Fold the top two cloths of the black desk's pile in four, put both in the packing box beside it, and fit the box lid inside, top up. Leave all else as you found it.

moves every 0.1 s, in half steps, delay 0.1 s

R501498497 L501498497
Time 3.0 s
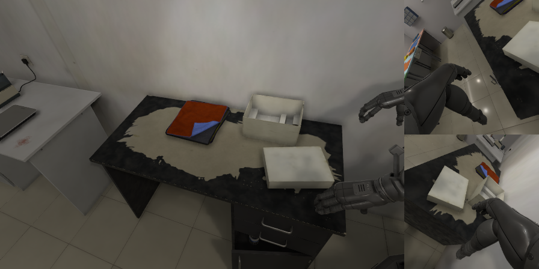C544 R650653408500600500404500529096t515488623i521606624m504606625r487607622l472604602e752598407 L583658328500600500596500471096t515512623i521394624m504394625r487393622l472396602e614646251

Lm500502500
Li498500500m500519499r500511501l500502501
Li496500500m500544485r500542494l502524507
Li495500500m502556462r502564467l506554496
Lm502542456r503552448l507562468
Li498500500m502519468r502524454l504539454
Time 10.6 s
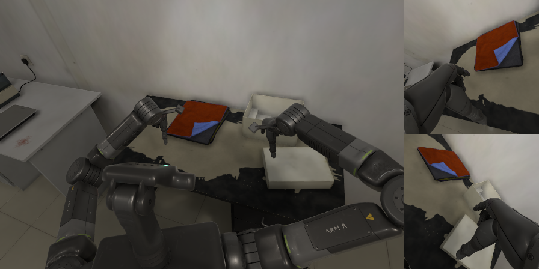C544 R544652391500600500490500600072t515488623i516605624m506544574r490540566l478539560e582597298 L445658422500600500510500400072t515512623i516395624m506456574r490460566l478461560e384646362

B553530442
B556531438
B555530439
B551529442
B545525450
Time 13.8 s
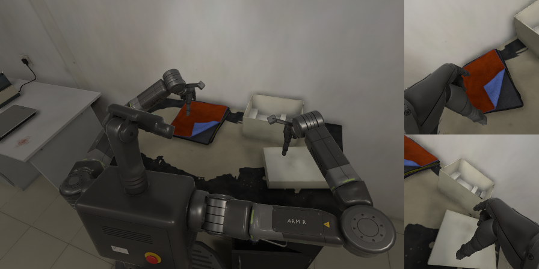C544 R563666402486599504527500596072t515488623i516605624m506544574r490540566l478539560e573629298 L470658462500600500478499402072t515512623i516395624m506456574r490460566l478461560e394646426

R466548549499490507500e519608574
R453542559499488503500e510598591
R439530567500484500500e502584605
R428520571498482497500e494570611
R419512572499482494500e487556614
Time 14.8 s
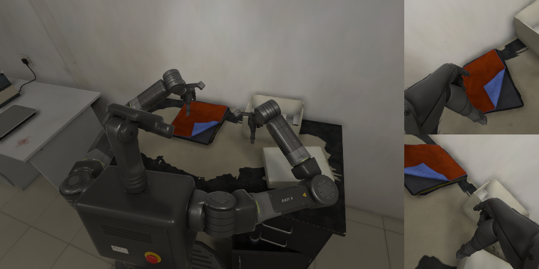C544 R533676431490599498502502600072t515488623i516605624m506544574r490540566l478539560e572663344 L470658462500600499478499402072t515512623i516395624m506456574r490460566l478461560e394646426

R436478534502488487500
R448480525503490489500
R460482518504494491500
R474488510503496494500
R484492504
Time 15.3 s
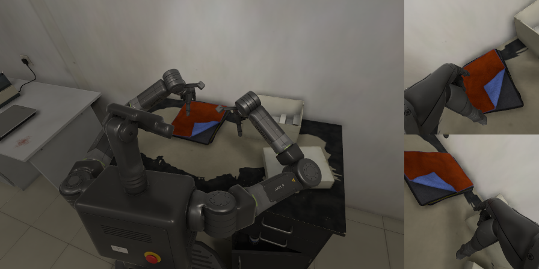C544 R521672438499600500494500600072t515488623i516605624m506544574r490540566l478539560e565662360 L470658462500600499478499402072t515512623i516395624m506456574r490460566l478461560e394646426

hold
hold
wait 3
R498494497
hold
hold
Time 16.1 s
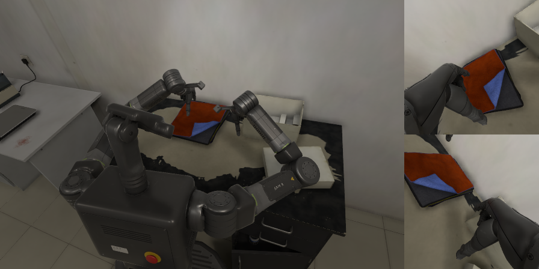C544 R520671439500600500494500600072t515488623i516605624m506544574r490540566l478539560e565662361 L470658462500600499478499402072t515512623i516395624m506456574r490460566l478461560e394646426

R496498498
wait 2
R491500505499498498500t500506501i499495501 L493502504t500494501i500505501
R480504514499496498500t500511501i499489501 L486510515500502500500t500489501i500511501e480492502
R459514533500490500500t500512501i500488501 L473526534501504497500t500489501i500511501e463500503
R438522554500484500500t500513500i500487500 L457540554501506497500t500487500i500513500e451516503
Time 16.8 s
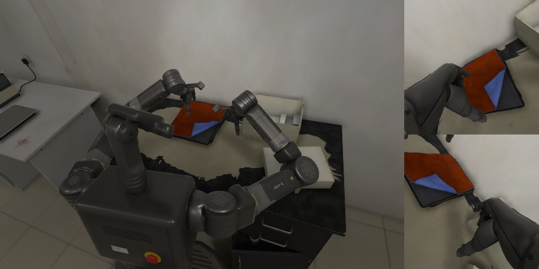C544 R518672440500600500492500600063t515493624i515600625m506544574r490540566l478539560e564662363 L469659463499600499477499403063t515507624i516400625m506456574r490460566l478461560e393646427

R421530568499478498500t500513500i500487500 L447554569500508496500t500487500i500513500e449534499
R414534575499476498500t500513500i500487500 L442560577500510496500t499487500i499512500e452546497
R412534576500476500500t500514500i500487500 L442560577500510496500t500492500i500507500l501500499e458548494
R412534576500478500500t500502500i500499500 L442562577502510496500t501480498i501519498m500500497r500499498l501500498
R413534577500478500500t500511499i501489499m500500498r500500499l501500499 L441560578502508496500t501500500i500502500m501500500r500499500l501500500
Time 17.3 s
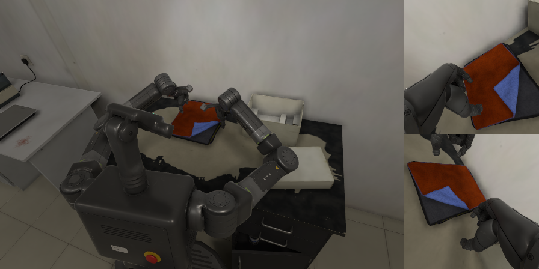C544 R501680455501600498476502597034t515513624i515579625m506544574r490540566l478539560e551665377 L457672480502600499471500404036t515488624i515419625m506456574r490460566l478461560e382653426

R413534577500476500500t500499500i500498500m501500500r500499500l501500500 L441562578502508496500t501487498i501513498m500500499r500499499l500500499
R415536576502478499500t500503500i500496500 L444560576501508497500t499508501i499491501m500500502r500500501l500500501
R420538569502480499500t500504500i500496500m500500501r500500501 L448558571501508497500
R427540562502486499500t501520496i502481496m500500498r500501498l500500498 L453554563501506497500t499508501m500500501
R440542553t500501500i500500501m499500500r500501500l499500500 L461550552
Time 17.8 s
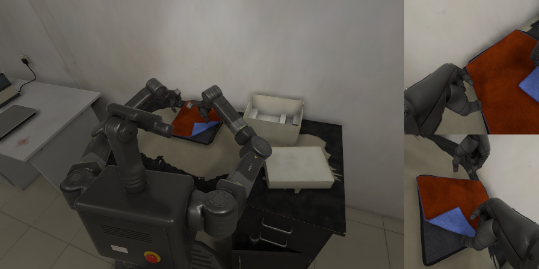C544 R480689474502600498458503591025t515518624i515573625m507544574r490540566l479539560e531665391 L444687498505600499464501407029t515483624i515423625m506456574r490460566l479461559e376660425

R454536540503498501500t500497501i499505501l500500501 L472540539
R471528526r500500501l500500501 L482528524
R486514512m500500501 L491512512
L498502504
hold
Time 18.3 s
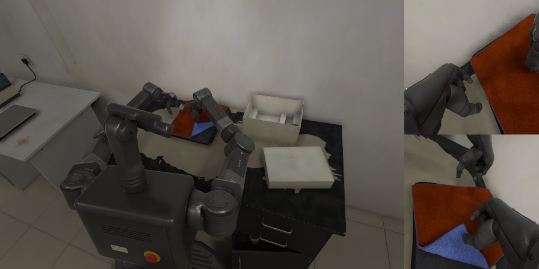C544 R470697483502600498455503589022t515521625i515573626m506544574r490541566l478539560e518665396 L437697508506600499463501407033t515486625i515420625m506456574r490460566l479461560e377662424

hold
L501498497
hold
R502498499
R503498498 L501494495
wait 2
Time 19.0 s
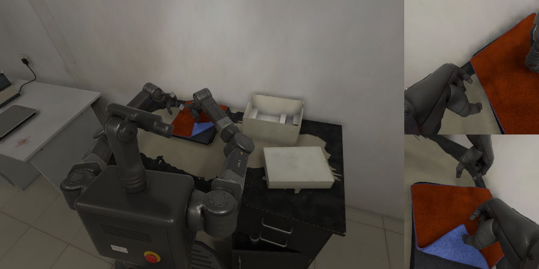C544 R470697483501600498455502589023t515521625i515573626m506544574r490541566l478539560e518665396 L437697508506600499463502407033t515486625i515420625m506456574r490460566l479461560e377662424

hold
R502508496
R501518495501500502500
R503528494503500501500
R501528495
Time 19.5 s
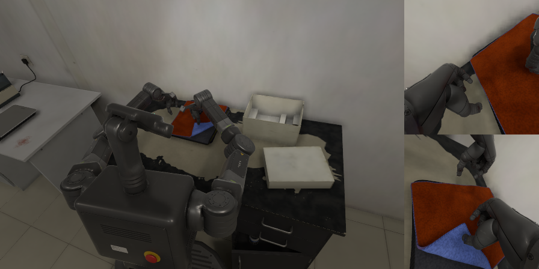C544 R470700483501600499455502589023t515521625i515573626m506544574r490541566l478539560e518667396 L437696508506600499463502407033t515486625i515420625m506456574r490460566l479461560e377662424

R500526496503500501500e504510495
R501516497
R501508497
R501502497
hold
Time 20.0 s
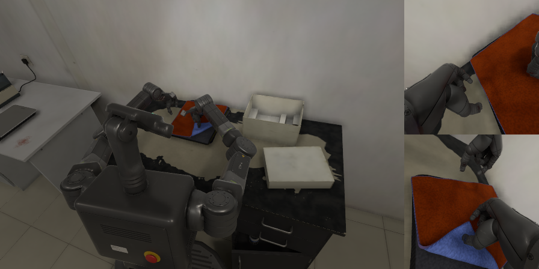C544 R470704483501600500455500589023t515521625i515573626m506544574r490541566l478539560e520669394 L437696508506600499463502407033t515486625i515420625m506456574r490460566l479461560e377662424

hold
R502498496t500505500i500497500
R503498494t500507500i500494500
R504498491
R504498491t500506500i500494500
R504498491t500506500i500494500
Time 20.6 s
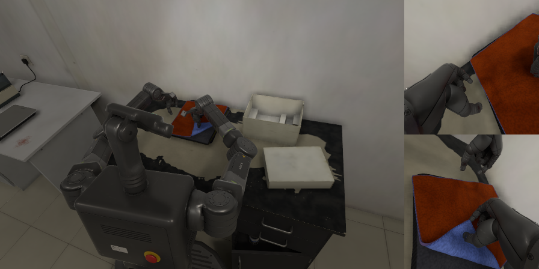C544 R471704482501600500455500589015t515526625i515569626m506544574r490541566l478539560e521670394 L437696508506600499463502407033t515486625i515420625m506456574r490460566l479461560e377662424

R504498491t500505500i500493500
R504498491t500505499i501493499
R504498491t500506499i501492499
R504498491i501493500
R504496491t500504500
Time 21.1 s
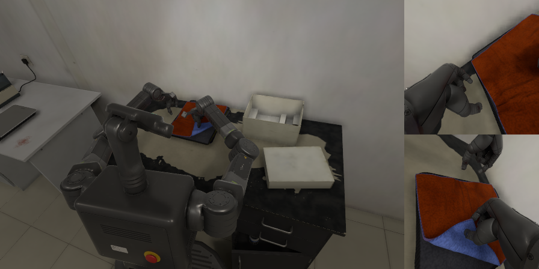C544 R471705480501600500455500589003t515533624i516559625m506544574r490541566l478539560e522670393 L437696508506600499463502407033t515486625i515420625m506456574r490460566l479461560e377662424

R504496491t500503500i501495500
R504498491t500503500i501493499
R503498494t500504500
Ri500494499
R501496497t499504500i500494499
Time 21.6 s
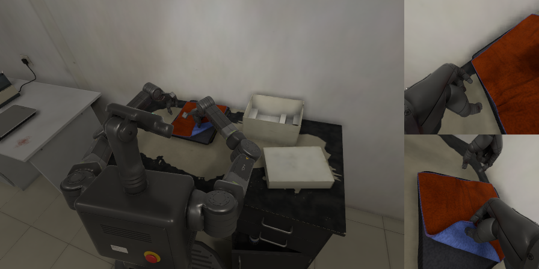C544 R472704479501600500455500589000t515538624i517554626m506544574r490541566l478539560e524671392 L437696508506600499463502407033t515486625i515420625m506456574r490460566l479461560e377662424

R501496497t500505500
Rt500507500i501497499
Rt500505499i501495499
Rt501509497i502490497m500500498r500500498l501500499
Rt501511495i502486495m500500497r500500497l501500497
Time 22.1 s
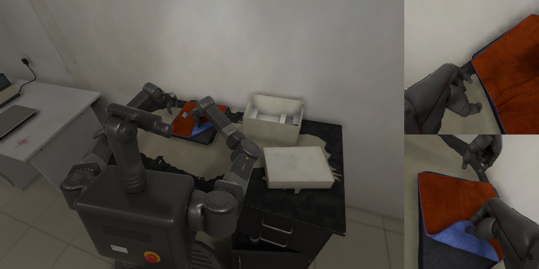C544 R472704479501600500455500589000t515539626i517554626m506544574r490541566l478539560e524671392 L437696508506600499463502407033t515486625i515420625m506456574r490460566l479461560e377662424

Rm500500497
Rm500500497r500500497l501500497
Rt500512496m500500497r500500497l501500497
R501492495t500511497i501490497m500500497
R505484488m500500497r500500497l500500498
R510472478i501491497m500500497l500501498
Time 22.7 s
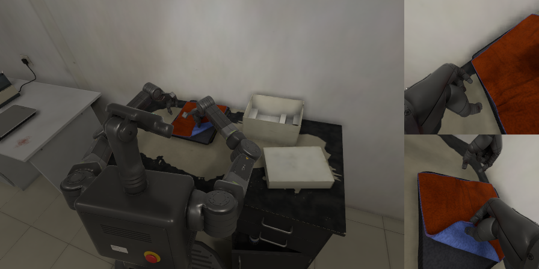C544 R472704479501600500455500589000t515538625i517552626m506544569r490540561l479539555e524671392 L437696508506600499463502407033t515486625i515420625m506456574r490460566l479461560e377662424

R518468467t500510497m500500497r500501498
R526470453m500501498l500501499
R533480440
R536488434r499501499 L502498496
R535494432 L507498496
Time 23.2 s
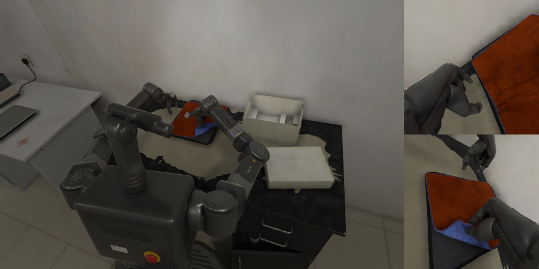C544 R477698470501600501455500590000t515538625i516552626m506545565r490541559l479540553e533671388 L437696508506600499463502407033t515486625i515420625m506456574r490460566l479461560e377662424

R531502441i501492497r500501500 L517500490
R527510450 L529502486
R524518457 L538506483
R520522463 L542506481
R514518471m500499501 L536506482
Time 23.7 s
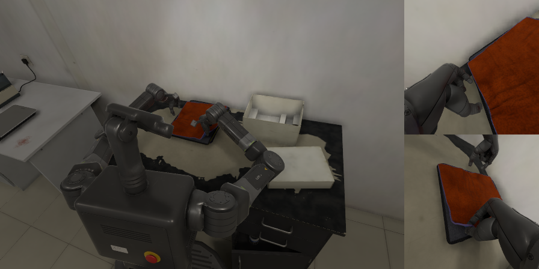C544 R484699458501600501455500589000t515538625i516553626m506545565r490542558l479541553e544676379 L441697506506600499463502407033t515486625i515420625m506456574r490460566l479461560e379663424

R510512481 L527502487
R505506488 L514500492
hold
L499498498
hold
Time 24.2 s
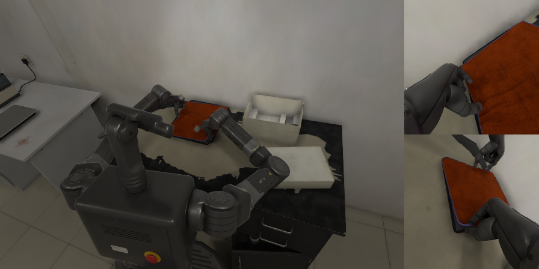C544 R487703453501600500455500589000t515539625i516553626m506544566r490542558l479541553e547678375 L448698503505600499463502407033t515486625i515420625m506456574r490460566l479461560e382664424

hold
hold
hold
R497496499
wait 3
R500498496t500507498i501493498r500500501l500500501
R501498493t500495500i500506501m500500503r500499503l500500502
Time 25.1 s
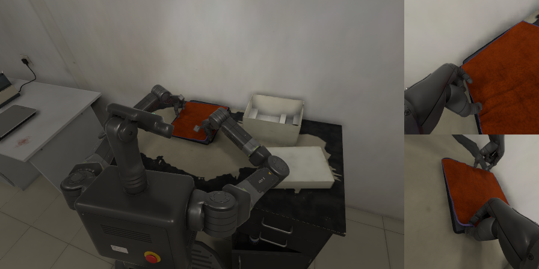C544 R486703453501600500455500589000t515539625i516553626m506544566r490542558l479541553e547678375 L448698504506600499463502407033t515486625i515420625m506456574r490460566l479461560e382664424

R503496489t500481500i499521501m500500506r500498504l500499503
R505494488t500476499i499526499m500500506r500498504l501498504
R506490487t500479499i499524498m500500505r500498503
R505484488t500489499i499513498r500500502l501499503
R506470494500504500500r500500502l500500502
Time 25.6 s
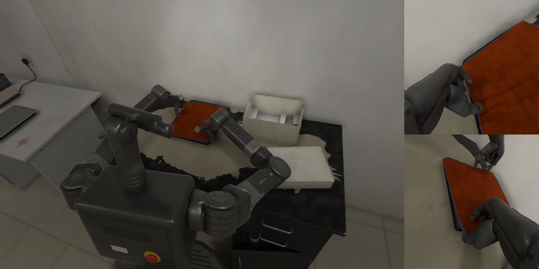C544 R487702451501600500455500589028t515517625i515576626m506544573r490540563l479539557e548678374 L448698504506600499463502407033t515486625i515420625m506456574r490460566l479461560e382664425

R506460503500510500500
R510464526501528502500r500500502
R514476549500548504500i500499500
R515488567500562504500e464486539
R516494576502568503500
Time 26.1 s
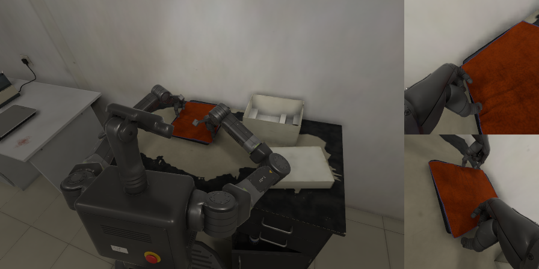C544 R490696455499600500471500596034t515513624i515581625m506544574r490540566l479539559e547675377 L448698504505600499463502407033t515486625i515420625m506456574r490460566l479461560e382664424

R517496578502570503500
R517498578502568503500
R519504574502558503500 L499496494e496496500
R519512570503544501500 L499498489e493498499
R517518555503524501500 L499498487500498500500e492500498
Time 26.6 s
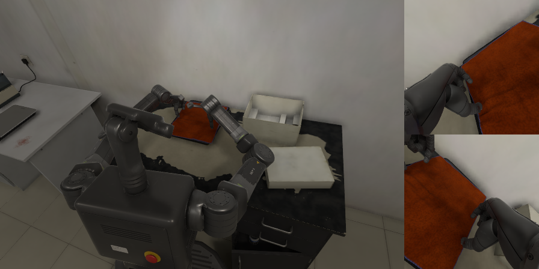C544 R494695474496600502526499597034t515513624i515580625m506544574r490540566l479539559e534671388 L448698503506600499463502407033t515486625i515420625m506456574r490460566l479461560e382664425

R512516537502510499500 L499498487
R508510518
hold
hold
hold
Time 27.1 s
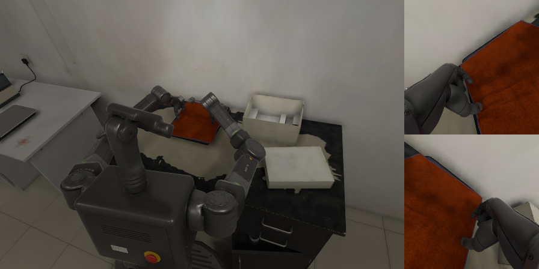C544 R496699483496600503537499593034t515513624i515580625m506544574r490540566l479539559e528670391 L448699502506600499464501407033t515486625i515420625m506456574r490460566l479461560e380664424

R500510496500498500500t500503500i500497500 L499510494500498500500t500496500i500503500
R500520496500496500500t500505500i500495500 L500522491t500494500i500505500
R500528496i500495500 L498530492500498500500i500505500
R499522498t500504500i500495500 L500522496502498499500t500495500i500505500
R499516498t500504500i500495500 L498514497t500496500i500505500
R499506498t500504500i500495500 L498506497t500496500i500505500
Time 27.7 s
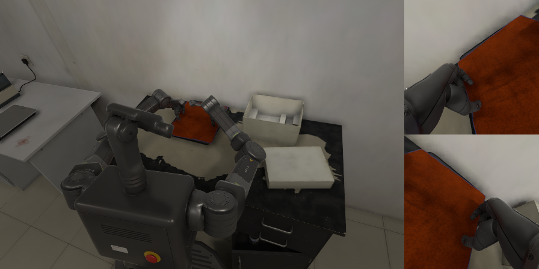C544 R496704483496600503535499594027t515518624i515575625m506544574r490540566l479539559e528672390 L447703501506600500465502406025t515481625i515425625m506456574r490460566l479461560e379667424

Rt500504500i500495500 Lt500496500i500505500
Rt500504500i500495500 Lt500495500i500505500
Rt500505500i500495500 Lt500495500i500506500
Rt500505500i500495500 Lt500495500i500506500
Rt500505500i500494500 Lt500495500i500506500
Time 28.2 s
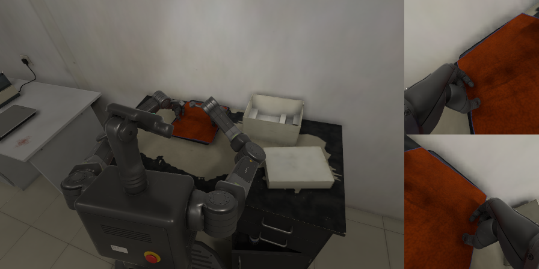C544 R496705483496600503535499594018t515523625i515569626m506543574r490540566l479539559e528673390 L447705501506600500465502406016t515475625i515432626m506456574r490460566l479461560e379667423

Rt499505500i500494500 Lt500494500i500506500
Rt500505500i501494500 Lt500495500i500506500
Rt500505500i501493500 Lt500494500i501507500
Rt500505500i501493500 Lt500494500i501507500
R501496497t500506500i501493500 Lt500494500i501507500
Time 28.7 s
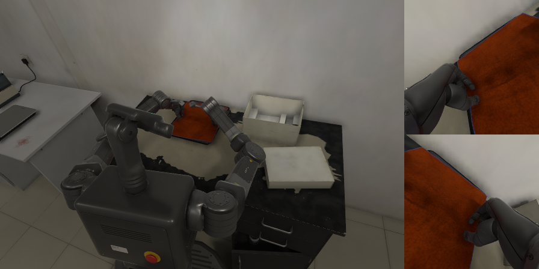C544 R496705483496600503535499594008t515529625i516561626m506544574r490540566l479539559e528673390 L447705501506600500465502406004t515468625i516440626m506456574r490460566l479461560e379667423

Rt500506500i501493500 Lt500494499i501507499
Rt500506500i501493499 Lt500493499i501508498
Rt500506499i501493498 Li501508498
Rt500506499i501494498 Lt500494500
Rt500506500i500496499 Li500502499
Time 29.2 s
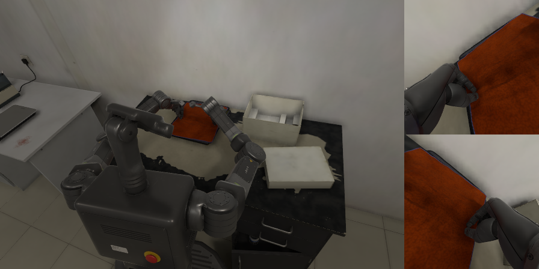C544 R496704483496600503535499594000t515537625i517551625m506544574r490540566l479539559e528673390 L447705501506600500465502406000t515462625i516447626m506456574r490460566l479461560e379667423

Lt500492498i501507498m500500499l500500499
Rt500507499 Lt501487495i502511496m500500497r500500497l500500498
Rt500508499 Lt501485494i502515495l501500497
Rt500506498 Li502513495m500500497r500500497
Rt501510496i501492497m500500498r500501498l500501499 Lm500500497r500500497l501499497
